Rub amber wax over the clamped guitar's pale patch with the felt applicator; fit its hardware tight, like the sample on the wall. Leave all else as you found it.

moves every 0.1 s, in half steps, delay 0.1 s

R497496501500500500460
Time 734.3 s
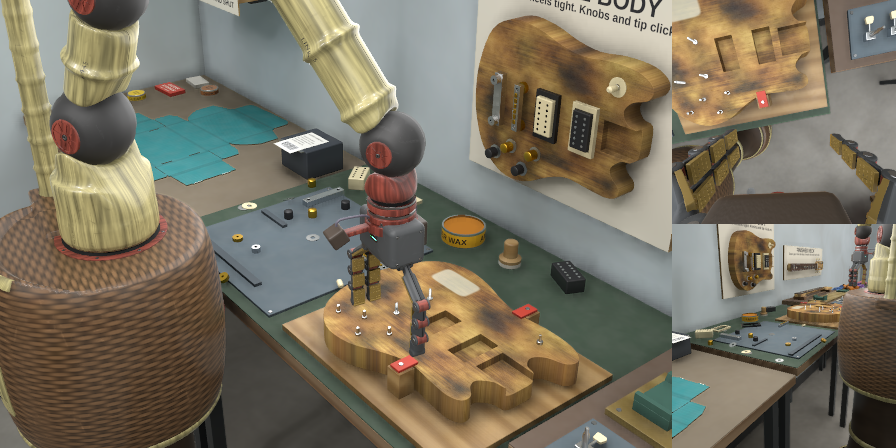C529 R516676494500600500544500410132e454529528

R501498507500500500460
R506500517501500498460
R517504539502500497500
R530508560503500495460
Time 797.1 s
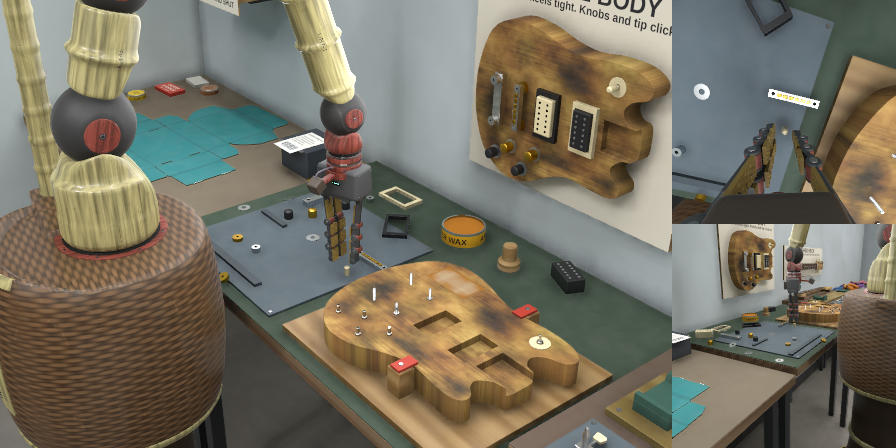C529 R502707601500600499580499440026e463542584

hold
hold
hold
hold
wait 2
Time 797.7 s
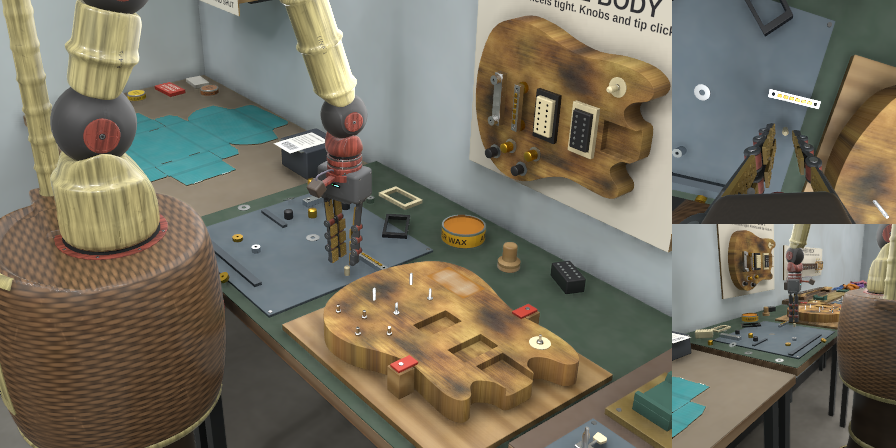C529 R502708601500600499580500440026e464542583

hold
R499498497
R500502496
R500510496503502499500
R502516497
R502520497
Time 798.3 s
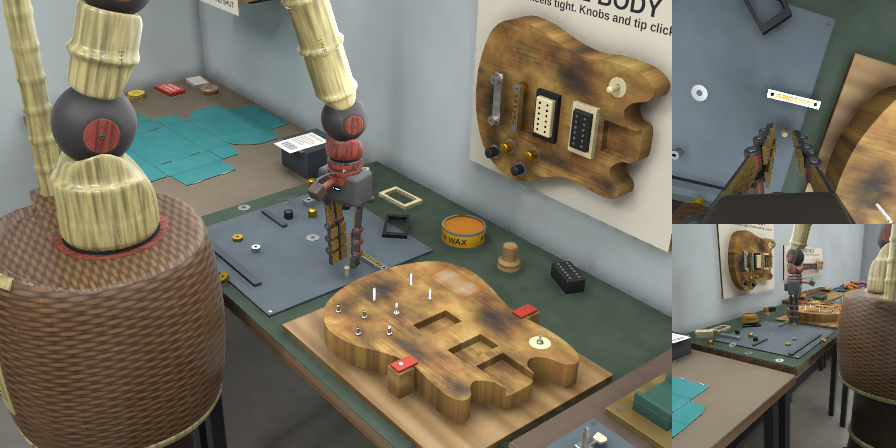C529 R502710600500600500579500439026e464543583

R499522497
R497516496
R501508498
hold
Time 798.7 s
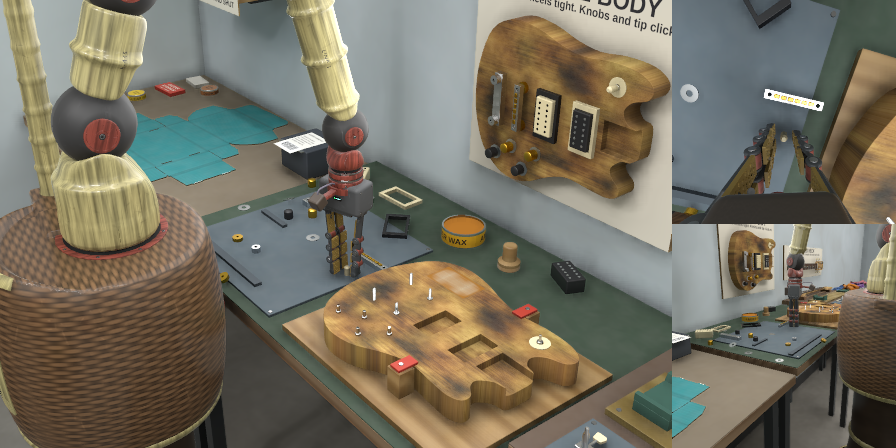C529 R502714600500600500579500439026e468547584

R498498499
R498496499500500500474
hold
R499498497
hold
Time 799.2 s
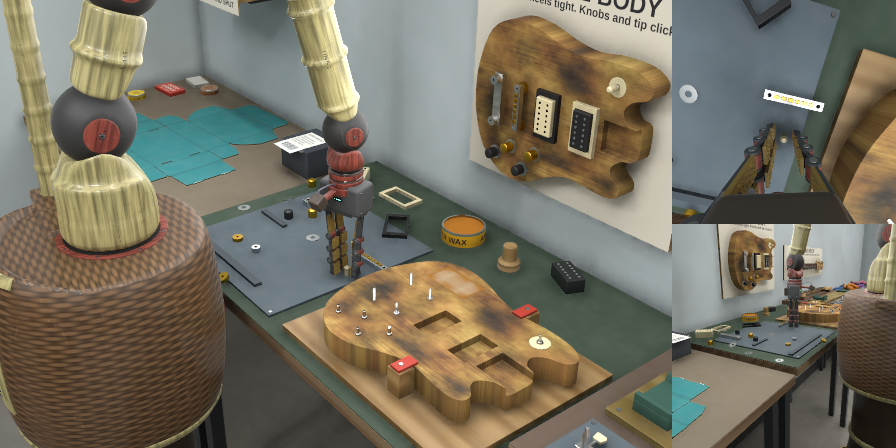C529 R502714600500600500579500439026e468547585

hold
hold
hold
hold
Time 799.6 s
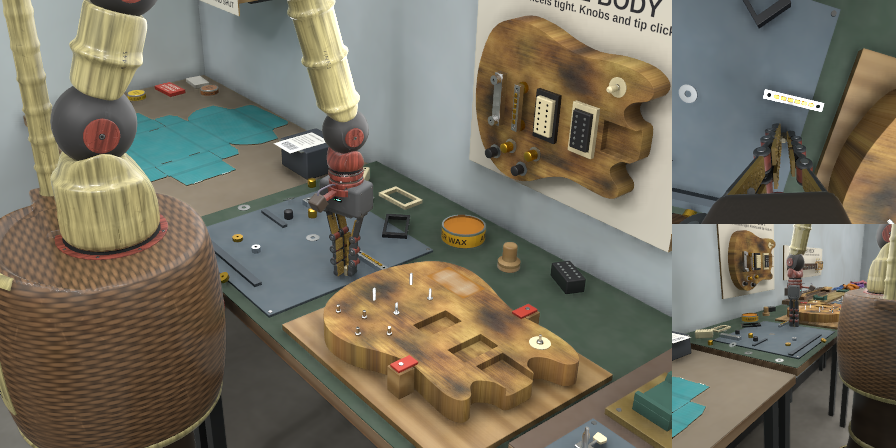C529 R502714600500600500579500439009e468547585

hold
hold
R498492499
R498488499
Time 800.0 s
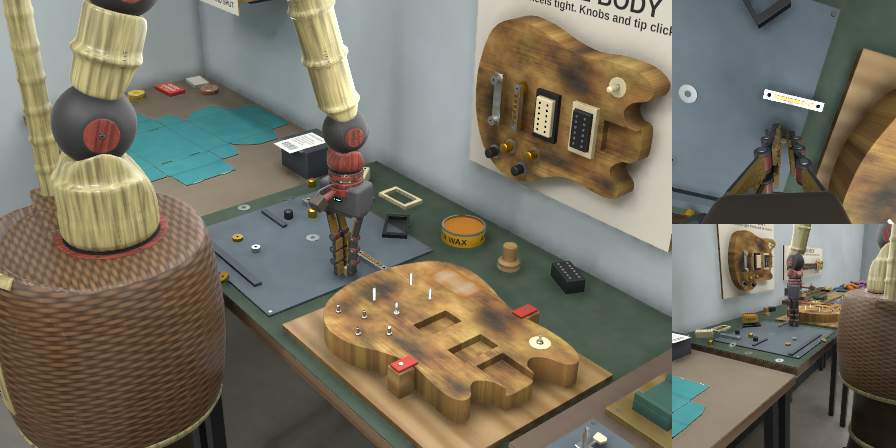C529 R502714600500600500579500439008e468547585

R499478497
R503470495
R511458488
R521450475
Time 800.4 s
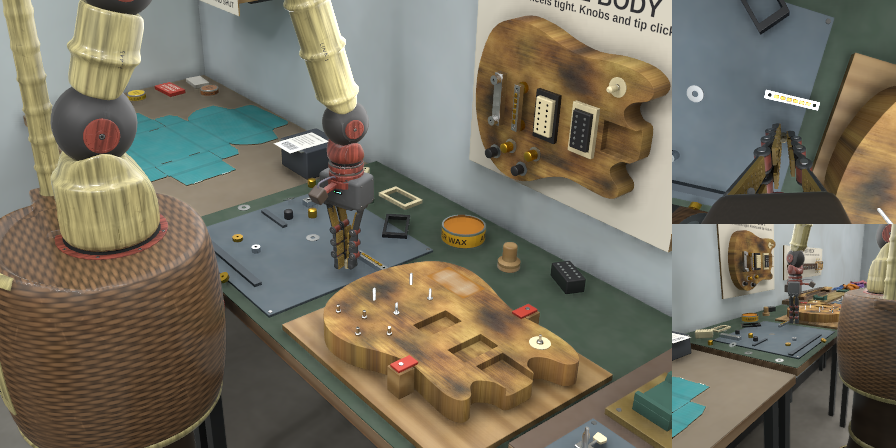C529 R503710600500600500579500439008e466544583

R541444456
R557440440
R572444425500502500500
R581452417
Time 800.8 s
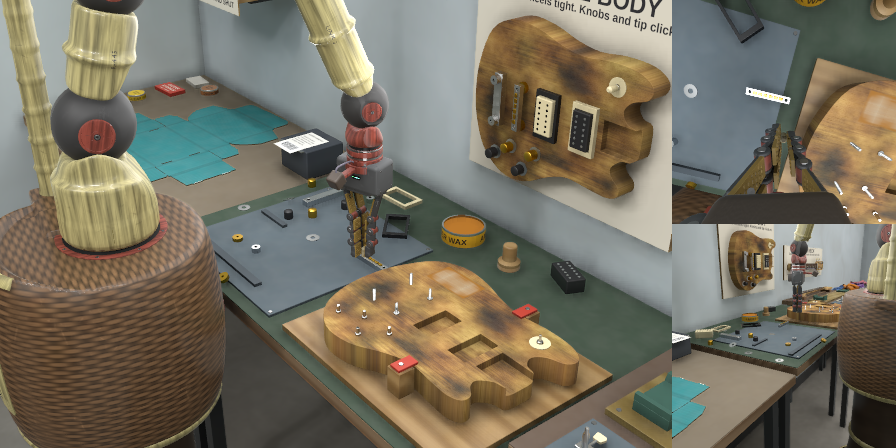C529 R510699592500600501579501439008e463538575

R586466413497502501500
R589478410497502501500
R590490408498504499500
R593496408
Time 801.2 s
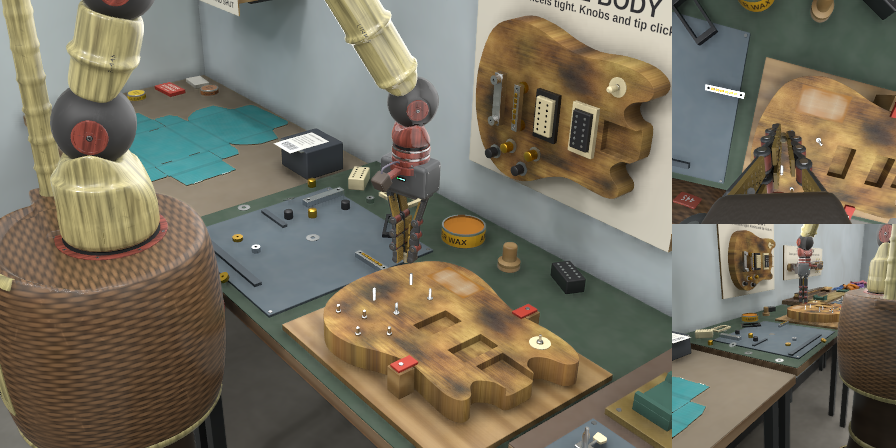C529 R529692573499600501579502438008e467538564

R590500408
R590500408497502498500
R590502408
R590502408499502497500
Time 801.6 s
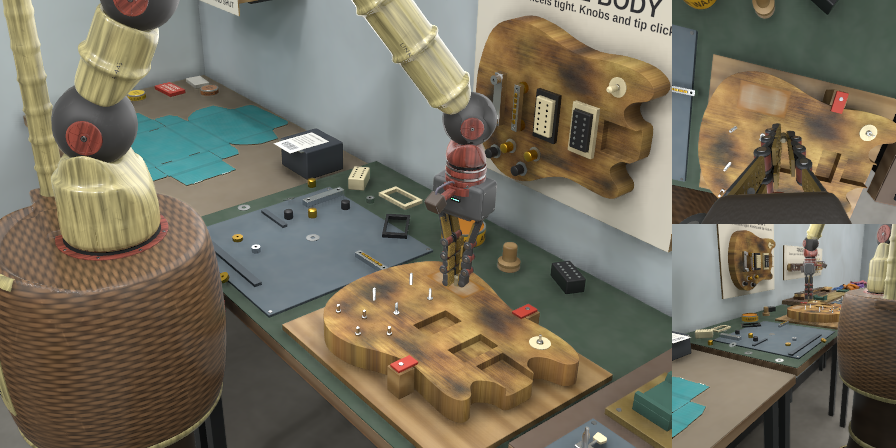C529 R551692550499600501577501437008e478545554

R589502410499504497500
R587502414
R574502425
R559504439
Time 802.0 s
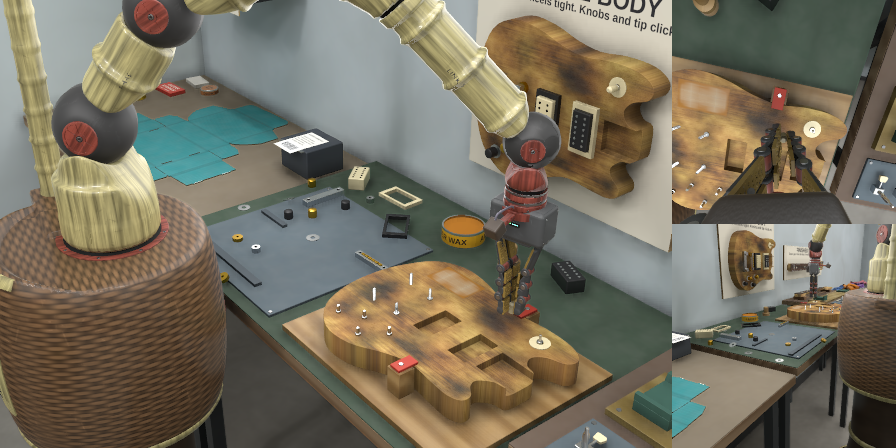C529 R570693531499600501576501435008e488556544

R538502461
R517502482498502499500
R505498496
R500496500
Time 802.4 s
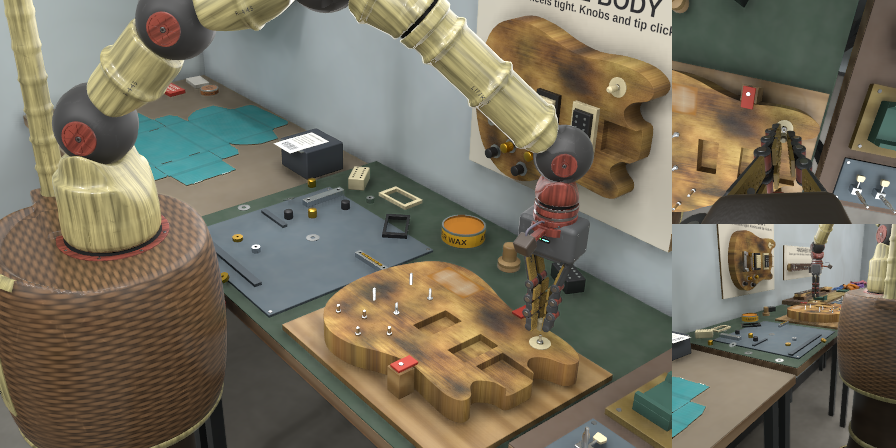C529 R577694523499600501576501435008e493562539

R497496501
hold
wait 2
R496496503
R495496504
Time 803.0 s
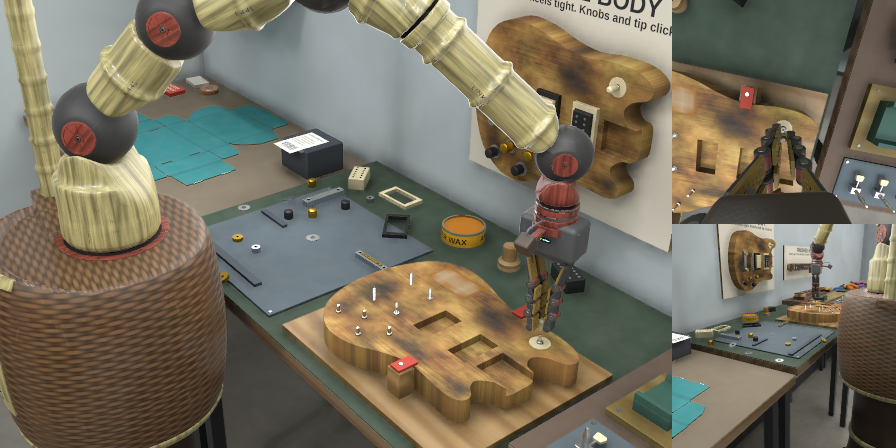C529 R578694523500600500576501434008e493563539

R495496504
hold
hold
hold
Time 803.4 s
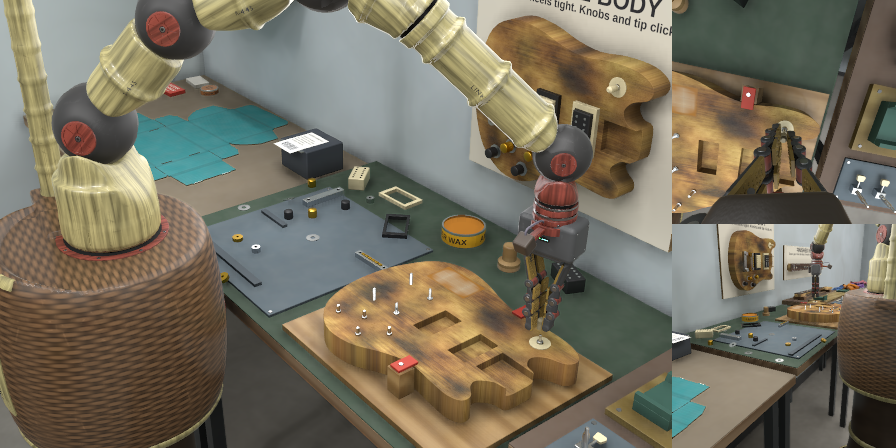C529 R577694524500600500576501434008e493562539

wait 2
R497500501
R499502502
R499504502
R500504500499500497500
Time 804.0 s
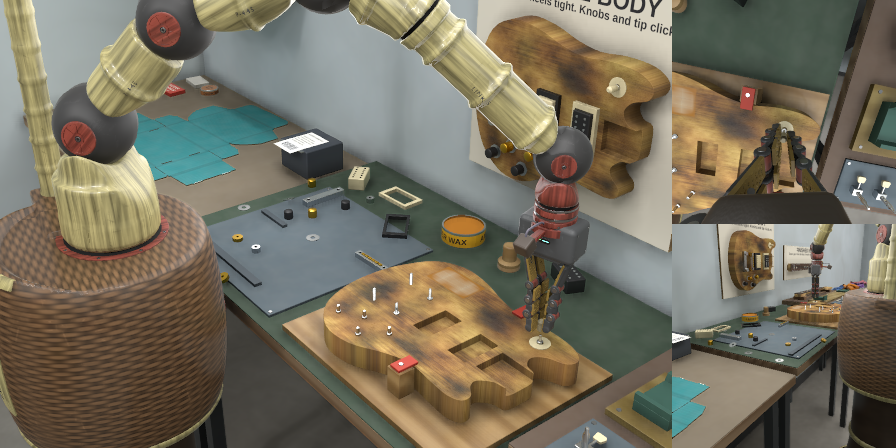C529 R578695524500600500576501434008e494563539

hold
hold
hold
hold
R497498501
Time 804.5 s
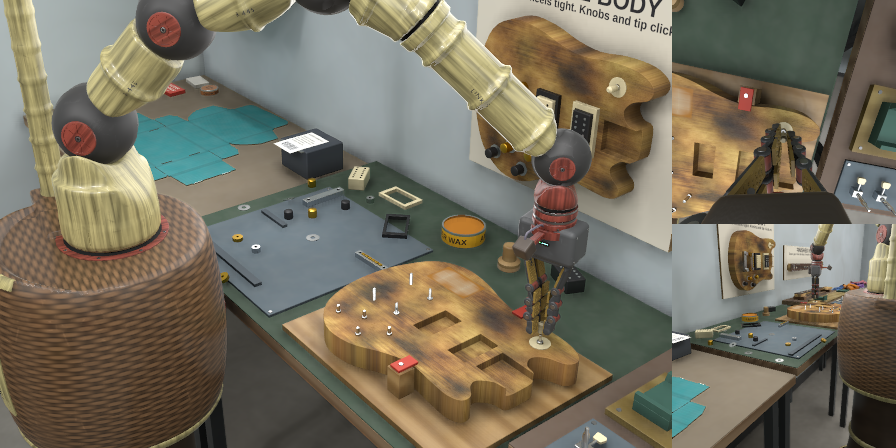C529 R578695523501600500576500434008e494563539

R497500501
R497502501
R497504501
R497504501
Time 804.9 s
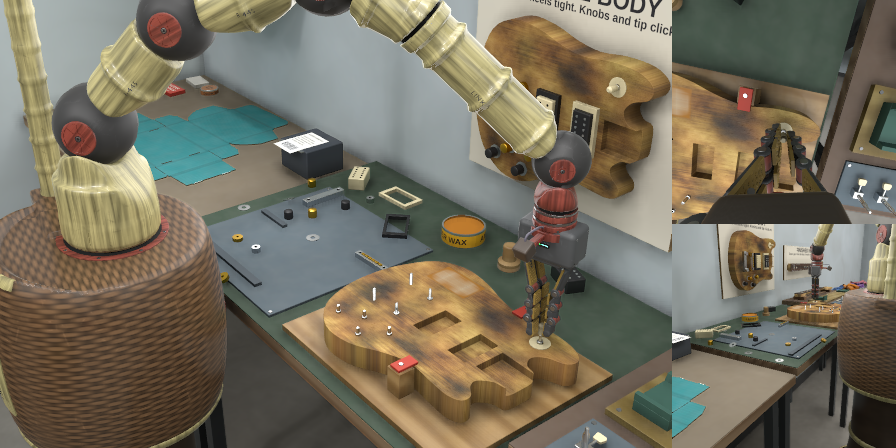C529 R578696523501600500576500434008e494564539

R495504502
R496506503
hold
R497500501
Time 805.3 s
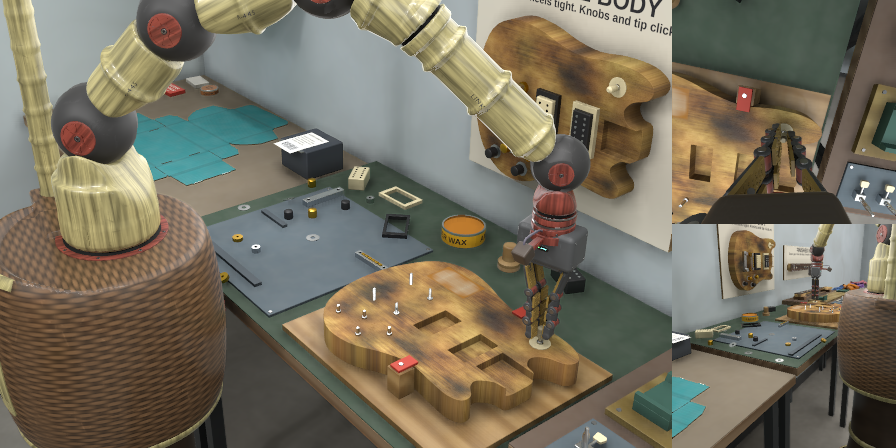C529 R578698523501600500576500434008e495565539

hold
hold
R497496501
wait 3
R497496501500500500513
R497498501
hold
hold
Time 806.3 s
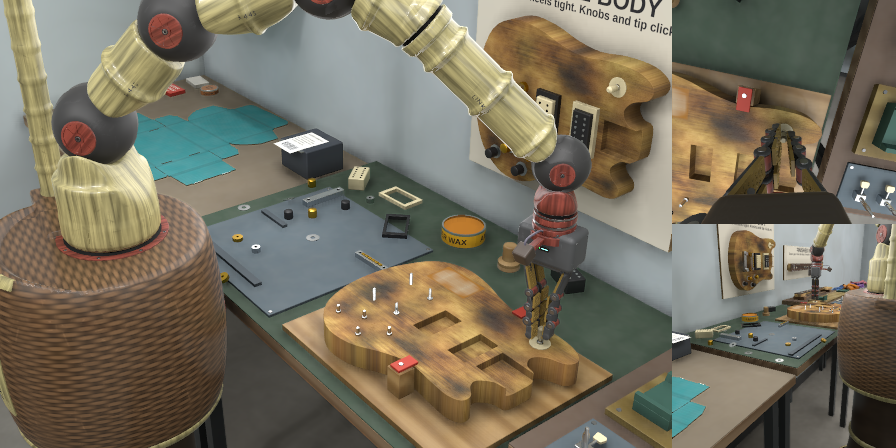C529 R578698523500600500576500434009e495565539

hold
hold
hold
hold
hold
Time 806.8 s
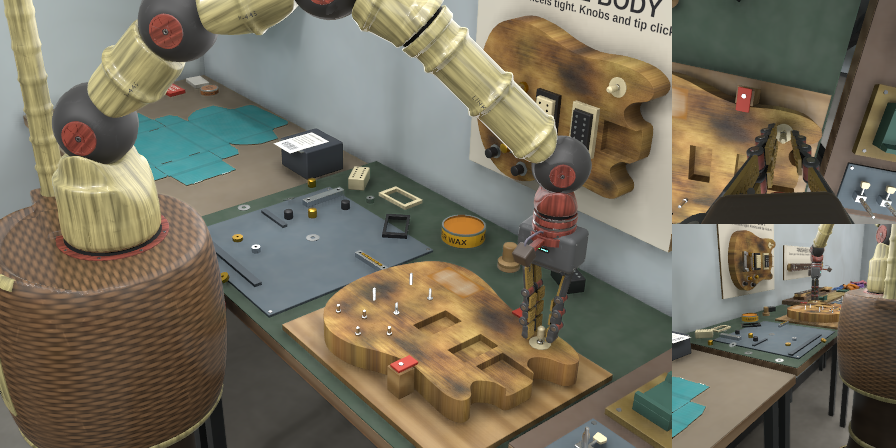C529 R578698523500600500576500434021e495565539

R497484501
R497470501
R500466500
R501476498
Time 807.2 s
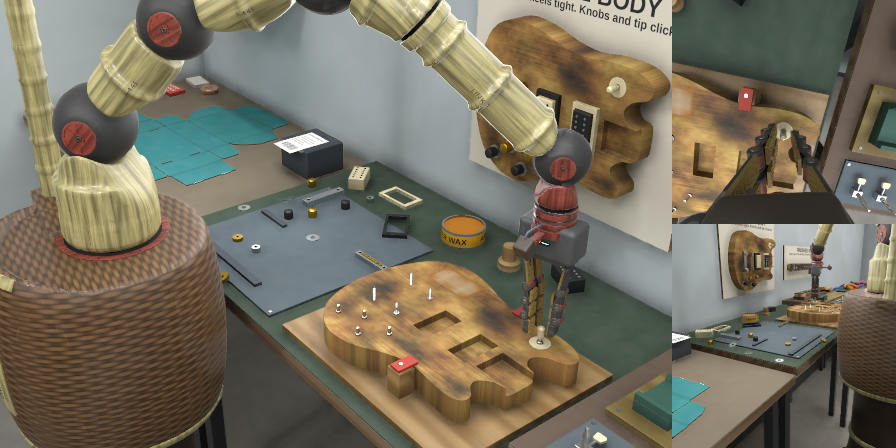C529 R578695523500600500576500434021e494563539

R501486498
hold
hold
R497496501500500500479
hold
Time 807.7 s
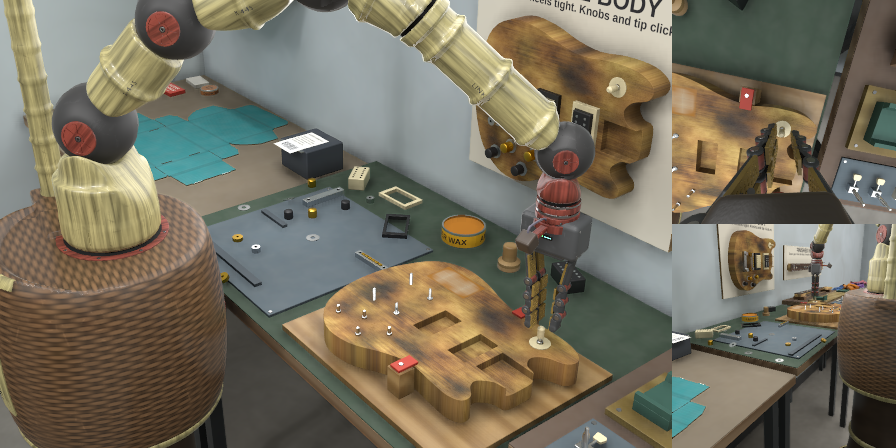C529 R578693523500600500576500434021e493562539

hold
hold
hold
hold
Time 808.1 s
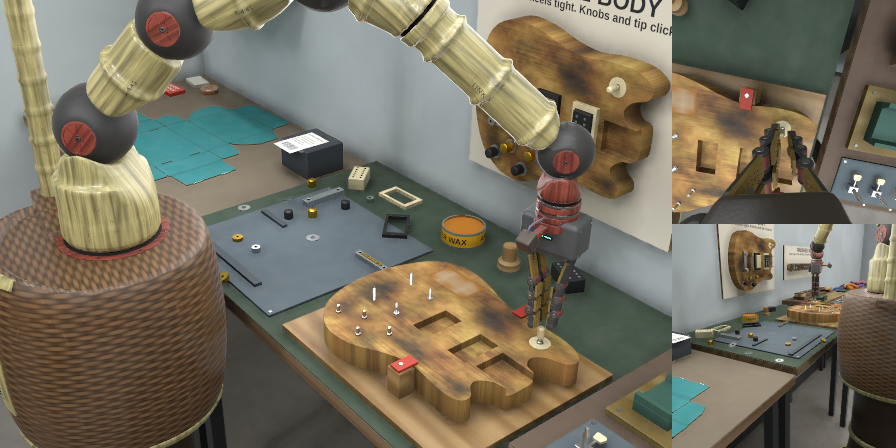C529 R578693523500600500576500434007e493562539

hold
hold
hold
hold
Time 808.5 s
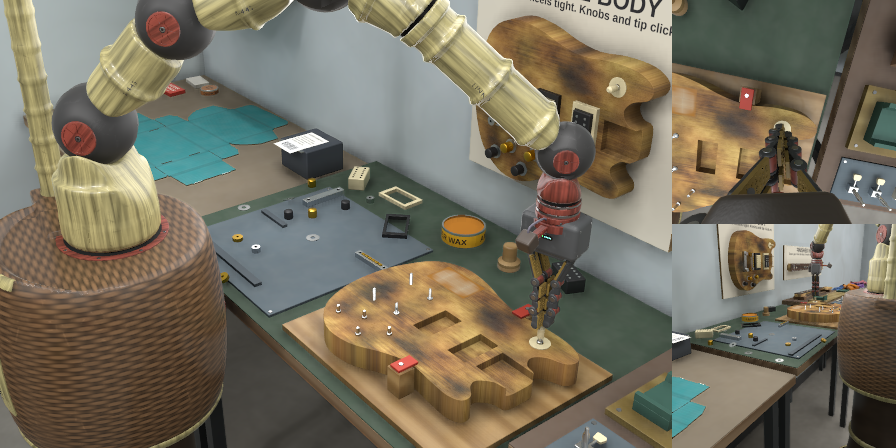C529 R578693523500600500576500434000e493562539

R497502501
R497508501
R497514501
R497514501
R496516500
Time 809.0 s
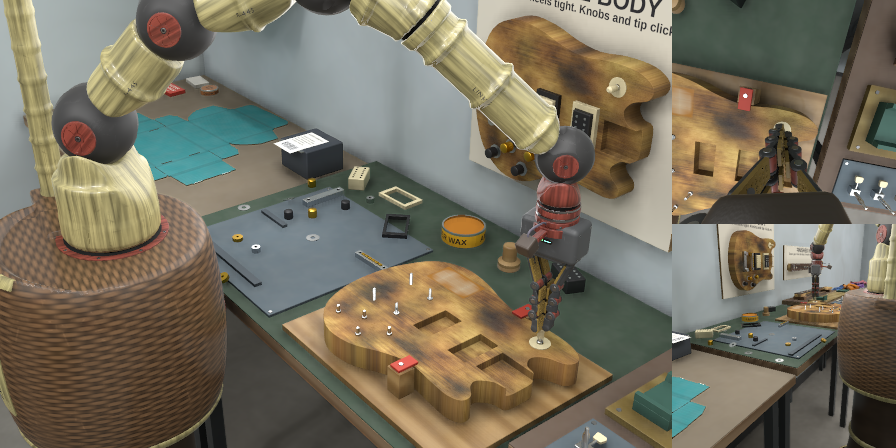C529 R578695523500600500576500434000e494564539

R496520500
R495524502
R495526502
hold
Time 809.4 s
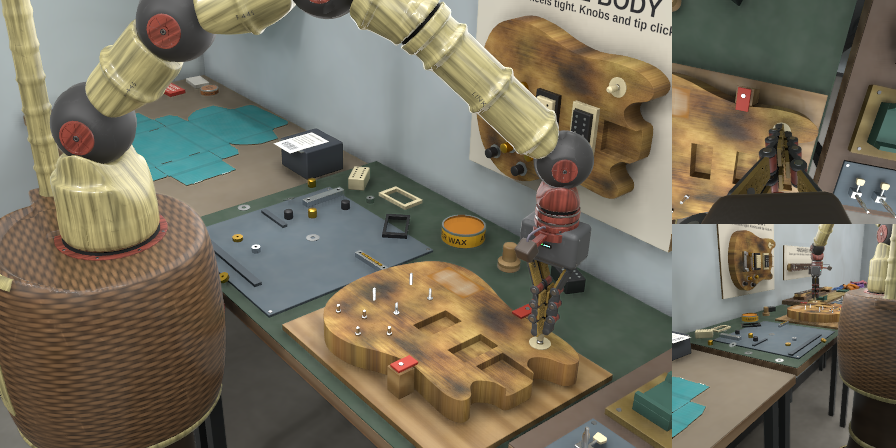C529 R578696523501600500576500434000e495565539

hold
R496510503
R496502503
R496482503
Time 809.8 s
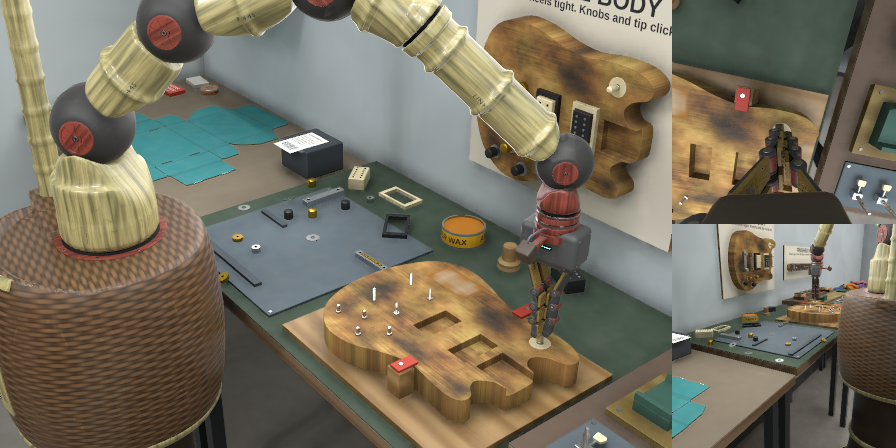C529 R578697523500600500576500434000e495566539

R496462507501502498540
R502448524501506494540
R508450543502512488540
R518470574505522480540
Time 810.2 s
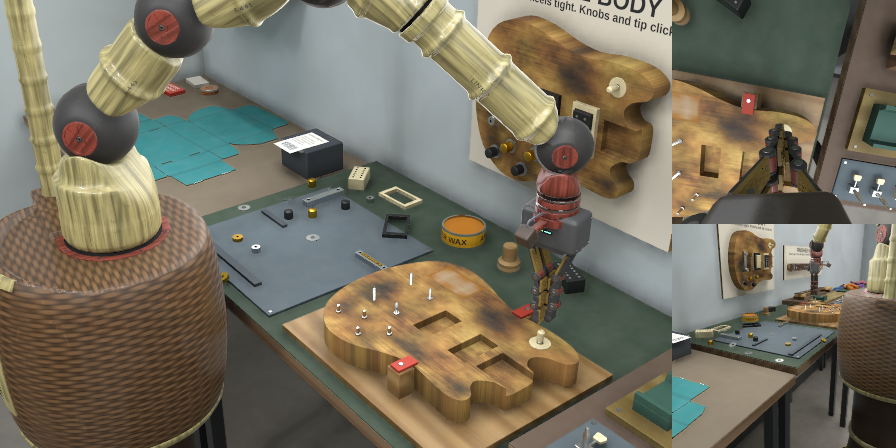C529 R579691525502600501574499433000e492561540

R528492598507528474540
R534514615511532472540
R537524622514536471540
R536530623517536470540
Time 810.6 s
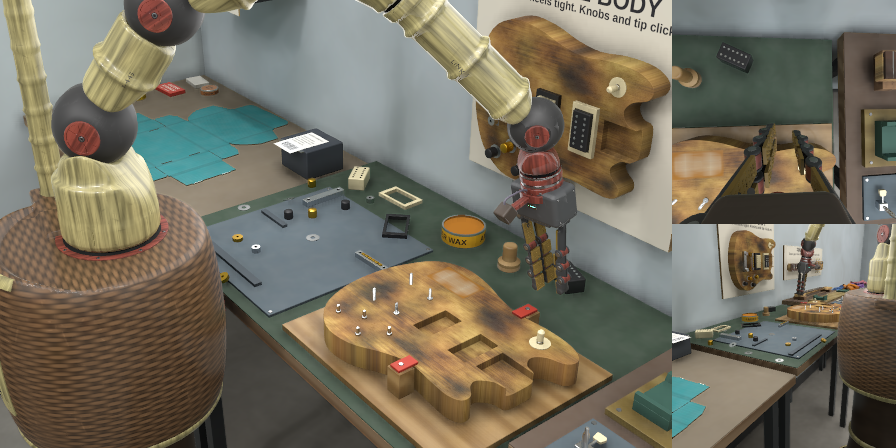C529 R587690548522597504556490418031e489556549

R536532623520536468540
R533536622522534469540
R531538613521530471500
R527538595518524476500
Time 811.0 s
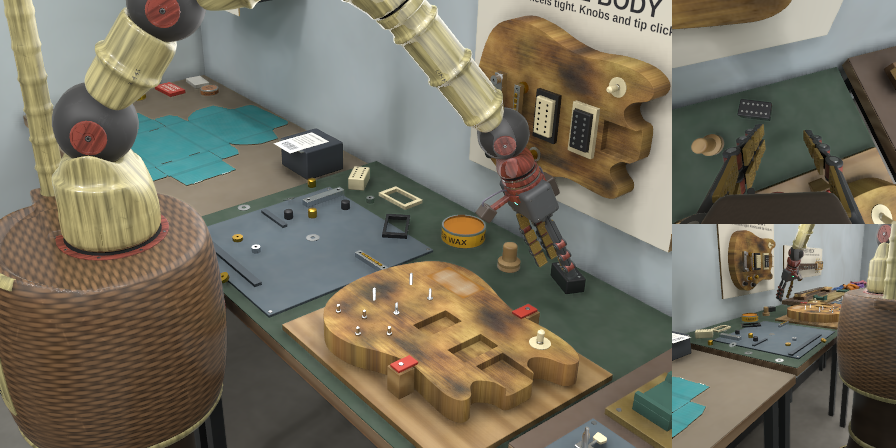C529 R595698574545589508530493405067e490560561

R519534573514518483500
R512522544511512488500
R506512522
R501502507
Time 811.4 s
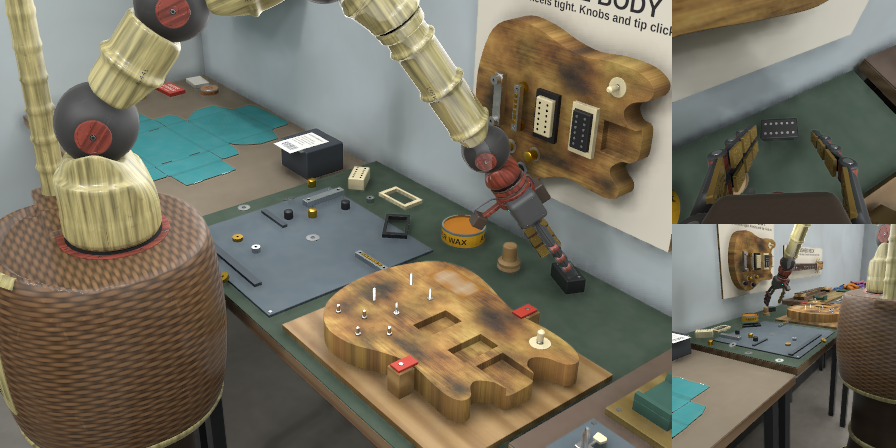C529 R599705587555583509518499402084e492567570

R499498502501500498500
hold
hold
hold
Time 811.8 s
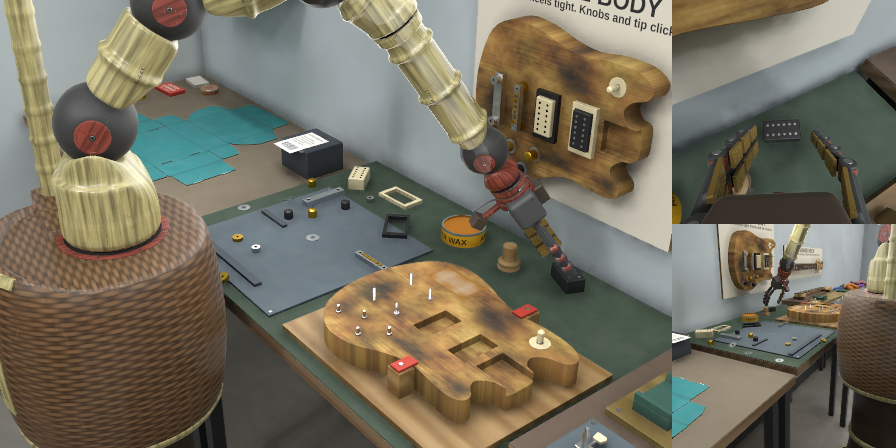C529 R600705588556582509517499402084e492569570

hold
R496496495
R497496494
hold
hold
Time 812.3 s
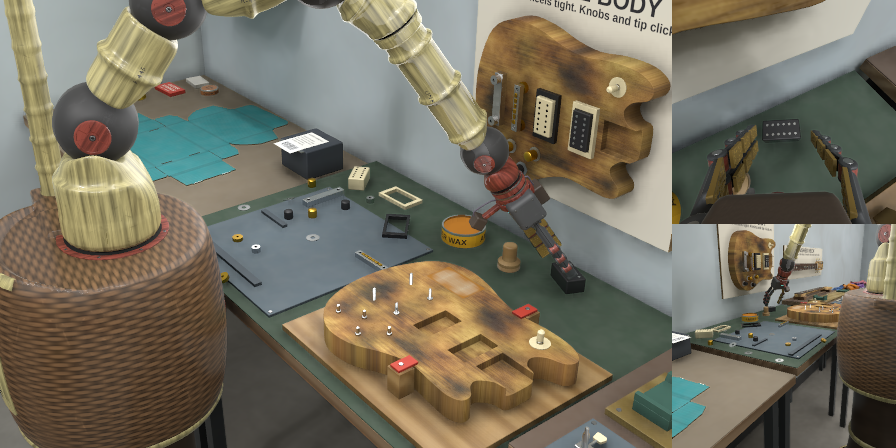C529 R600705587556582509517499402084e491569570

hold
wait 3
R498500499
R500502500
R503506504500498500500
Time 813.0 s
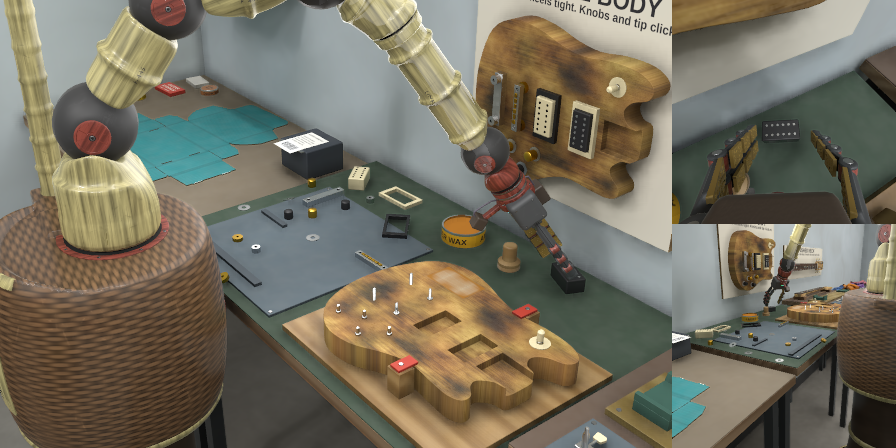C529 R600705587556582509517499402084e492569570

R505510507
R506514506502498501500
R507516504
R505510503
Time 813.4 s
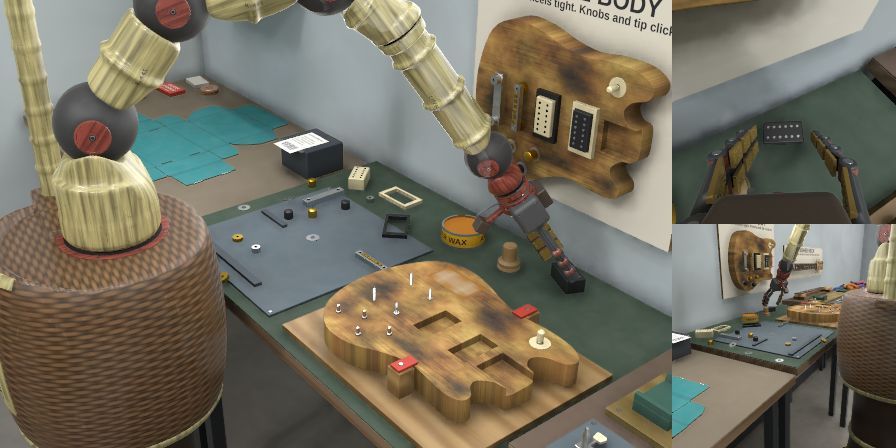C529 R602708589555583510519500402084e493573570

R502506501
R500500500
hold
R497498498
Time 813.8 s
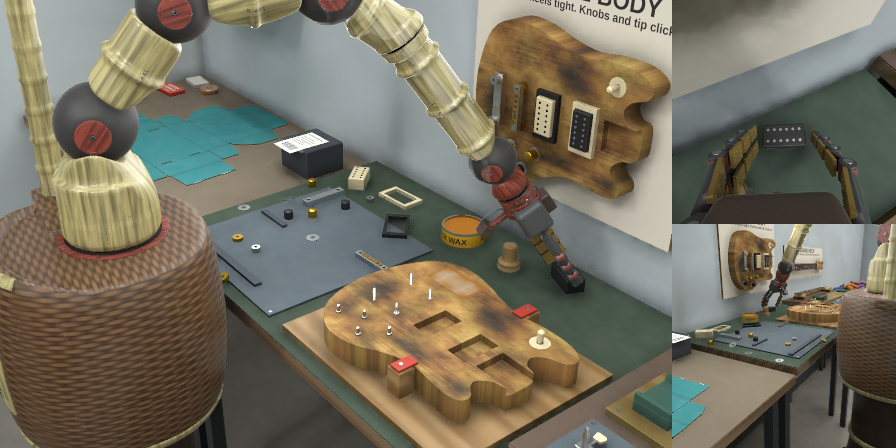C529 R603710589555583511519500402084e494575570

R497496498501500498460
R497496498501500498460
R497496498500500500460
hold
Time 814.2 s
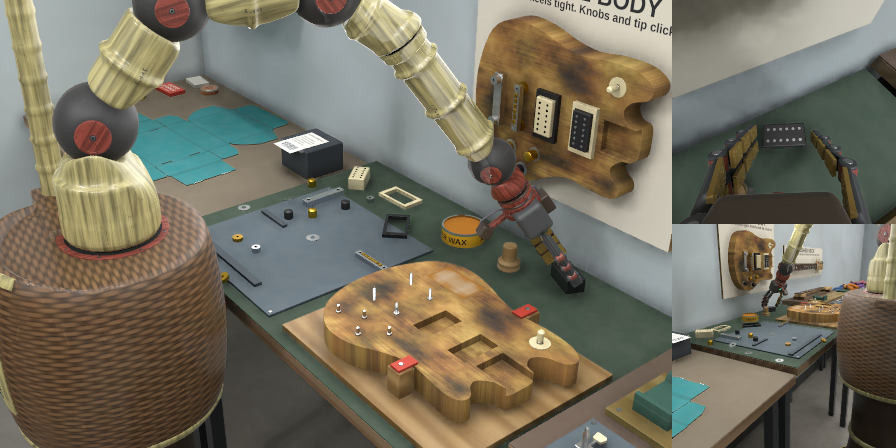C529 R603711589555583511519500402084e493576570

R497498498500500500460
R498496499501500498460
R497494498501500498490
R497496498500500500490
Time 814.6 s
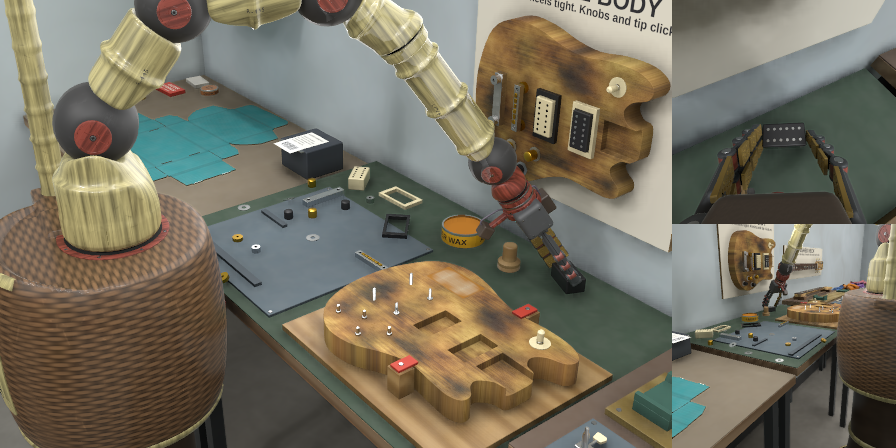C529 R603711589555583511519500402070e493576570

R497496498500498500490
hold
hold
hold
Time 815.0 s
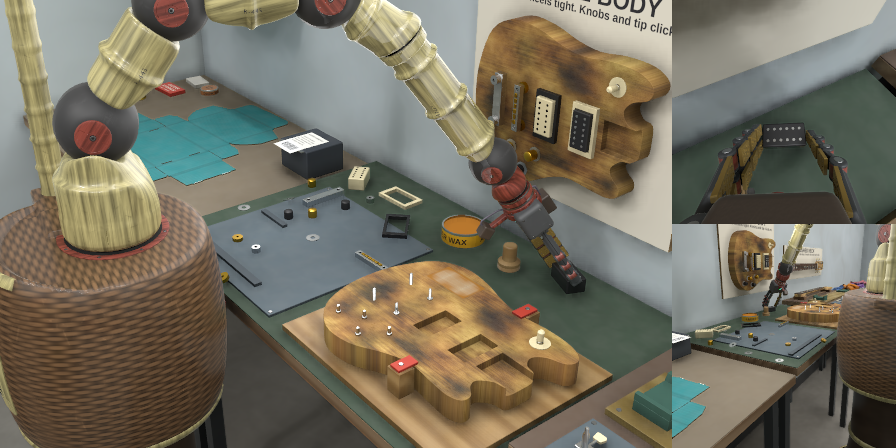C529 R603711589555583511519500402069e493577570

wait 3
R495494497
R492490498
R490484497
R487480495
